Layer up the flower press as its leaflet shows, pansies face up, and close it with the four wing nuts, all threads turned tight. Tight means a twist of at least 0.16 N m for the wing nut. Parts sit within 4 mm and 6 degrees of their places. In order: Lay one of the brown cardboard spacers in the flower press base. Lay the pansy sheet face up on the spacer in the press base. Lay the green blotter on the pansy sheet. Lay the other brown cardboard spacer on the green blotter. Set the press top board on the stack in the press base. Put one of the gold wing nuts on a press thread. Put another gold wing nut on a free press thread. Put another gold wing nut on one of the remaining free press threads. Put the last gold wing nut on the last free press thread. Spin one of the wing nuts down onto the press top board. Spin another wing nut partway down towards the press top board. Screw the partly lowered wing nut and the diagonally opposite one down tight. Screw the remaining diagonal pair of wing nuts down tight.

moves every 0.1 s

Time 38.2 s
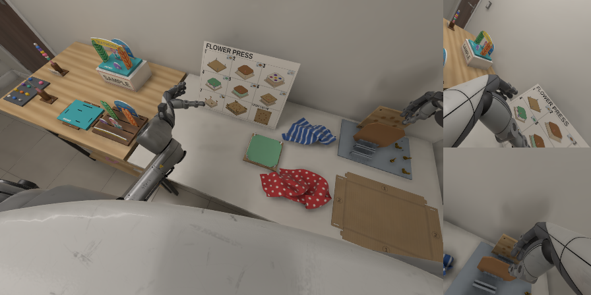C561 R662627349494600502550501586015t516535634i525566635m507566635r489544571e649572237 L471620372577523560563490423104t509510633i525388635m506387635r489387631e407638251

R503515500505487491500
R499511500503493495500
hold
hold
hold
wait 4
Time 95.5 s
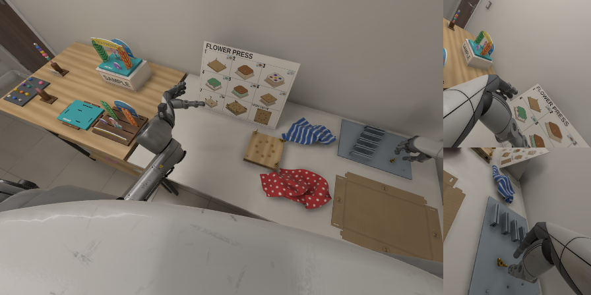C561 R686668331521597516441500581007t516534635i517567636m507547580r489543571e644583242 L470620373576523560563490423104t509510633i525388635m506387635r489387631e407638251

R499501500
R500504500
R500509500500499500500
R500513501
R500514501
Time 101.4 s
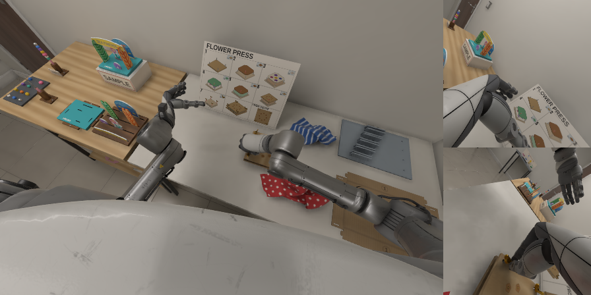C561 R526667337508596527407497537000t517541635i518555635m507547572r489545563e612619260 L471620373577523560563490423104t509510633i525388635m506387635r489387631e408638251

R500504499
R500503499
hold
R500500499
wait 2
Rt501504499i500499500
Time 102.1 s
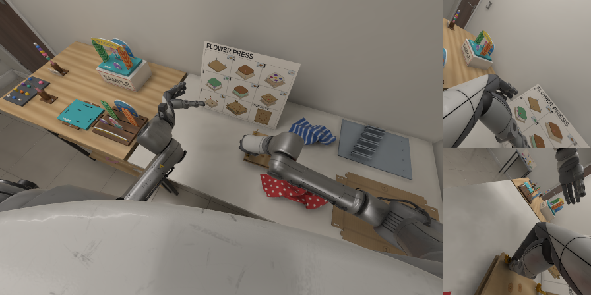C561 R526669337508596528407497538000t517541635i518555635m507547572r489545563e611620259 L471620373576523560563490423104t509510633i525388635m506387635r489387631e408638251

R500499499t500499500i500501500
R500498499
R500497499t500499500
R500494499i500502501
R500488499t500499500
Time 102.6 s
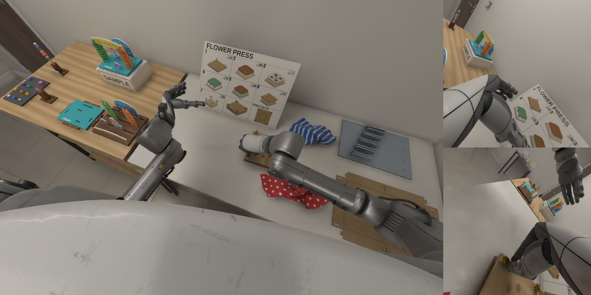C562 R526667337508596528407497538000t516538635i518555636m507547572r489545563e612620259 L471620372577523560563490423104t509510633i525388635m506387635r489387631e408638251

R500480499t500496499i499507501
R500473499t499493499i498516501m500500504r500499504
R500470500t499493500i498513501m500500506r500499505
R500471500t499496500i498510500m500500506r500499505
R500479499t500499500i500501499m500500502r500499504
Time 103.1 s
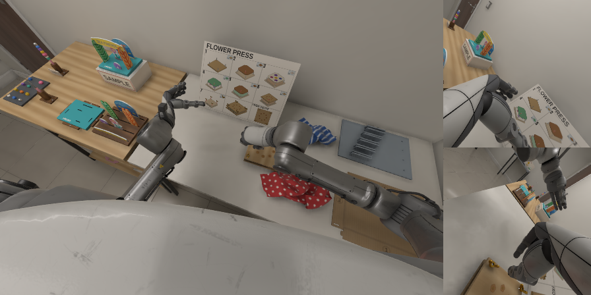C562 R526654337508596528407497538010t515531634i516569637m507547578r489544569e615616263 L471621372577523560563490423104t509510633i525388635m506387635r489387631e408638251

R500487499t500502500m500500502r500499503
R500493499t500503500m500500502
hold
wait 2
Lt500497501i500497499m500499500
Lt503477505i501486494m500491499r500497499
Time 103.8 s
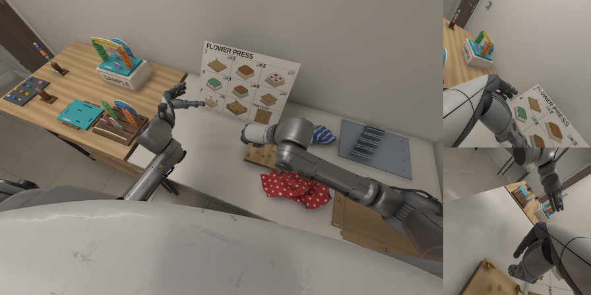C562 R526651337508596527407497538007t516534634i517567636m507547580r489543571e615614264 L471620372576523560563490423104t509509633i525387635m506387635r489387631e408638251

Lt510438501i503471483m499476495r498485495
Lt517408482i503465475m499460485r495472487
Lt517414468i503469474m498464482r493465479
Lt513442465i502481481m499478486r495478486
Li501493492m499489490r497489491
